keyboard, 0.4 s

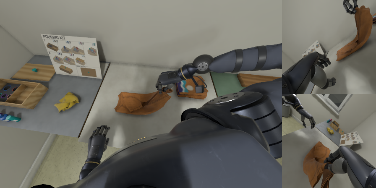R 113 440 274, -11 99 0, -99 -11 8, 0, tips 16 40 126, 26 52 126, 5 50 126, -12 47 122, -28 49 109. L -185 562 67, 0 85 53, 0 53 -85, 47, tips 15 -16 124, 21 -77 125, 4 -78 125, -13 -78 122, -27 -80 110. Base. Head -25 60. Camera 639, 0 87 50, 100 0 0

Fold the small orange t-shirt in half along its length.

R> a35 w10 l4 L> x1
